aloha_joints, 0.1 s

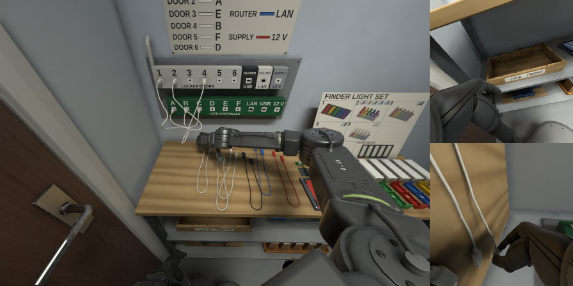R joints 77 49 -93 95 33 -37 2, 652 -219 855, 59 -38 -71, 54 84 0, 1, tips 12 29 104, 13 48 106, 6 37 54, -8 34 49, -18 34 44. L joints -29 4 -26 126 0 -68 23, 265 17 661, -24 -32 -92, -97 13 20, 81, tips 13 10 103, 18 -89 104, 3 -90 105, -11 -90 102, -24 -88 86. Torso joints 647. Base. Head -24 40. Camera 130 -35 1327, 70 -31 -64, -41 -91 0
[-0.506, 0.063, -0.451, 2.201, -0.001, -1.191, 0.399, 1.00, 0.013, 0.010, 0.103, 0.018, -0.089, 0.104, 0.003, -0.090, 0.105, -0.011, -0.090, 0.102, -0.024, -0.088, 0.086, 1.342, 0.862, -1.620, 1.657, 0.570, -0.651, 0.034, 0.02, 0.012, 0.029, 0.104, 0.013, 0.048, 0.106, 0.006, 0.037, 0.054, -0.008, 0.034, 0.049, -0.018, 0.034, 0.044, 0.647, 0.000, 0.000, 0.000, -0.420, 0.699]

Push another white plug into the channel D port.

[-0.507, 0.063, -0.451, 2.201, -0.001, -1.191, 0.399, 1.00, 0.013, 0.010, 0.103, 0.018, -0.089, 0.104, 0.003, -0.089, 0.105, -0.011, -0.090, 0.102, -0.024, -0.088, 0.086, 1.433, 1.023, -1.657, 1.834, 0.729, -0.602, -0.128, 0.00, 0.013, 0.040, 0.100, 0.015, 0.037, 0.101, 0.006, 0.037, 0.053, -0.008, 0.034, 0.049, -0.018, 0.034, 0.044, 0.647, 0.000, 0.000, 0.000, -0.419, 0.699]
